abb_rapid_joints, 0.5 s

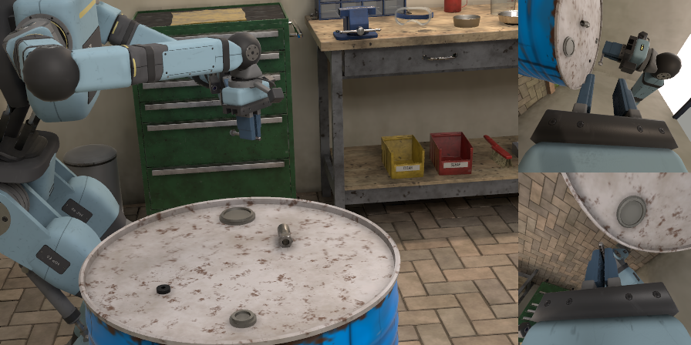R joints 109 75 -111 110 -89 86 78, 518 -487 1042, 3 -3 -100, -70 -72 0, 6. L joints 62 -3 -74 91 -129 29 -81, 494 -306 1072, 15 -96 -22, 2 -22 98, 32. Torso joints 289. Camera 490 -2130 1559, 2 94 -35, 100 -5 -6
T_ROB_R: MoveAbsJ [109.5,75.3,-111.1,110.0,-88.7,85.9,78.1], vmax, fine, tool0;
T_ROB_R: g_MoveTo 5.6;
T_ROB_L: MoveAbsJ [61.6,-2.8,-74.0,91.1,-128.8,28.9,-81.5], vmax, fine, tool0;
T_ROB_L: g_MoveTo 32.0;
Set_torso [288.9];

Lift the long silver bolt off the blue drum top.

T_ROB_R: MoveAbsJ [112.9,70.2,-110.2,113.2,-85.1,89.9,118.8], vmax, fine, tool0;
T_ROB_R: g_MoveTo 0.0;
T_ROB_L: MoveAbsJ [56.5,-7.8,-72.6,84.3,-133.2,16.1,-83.7], vmax, fine, tool0;
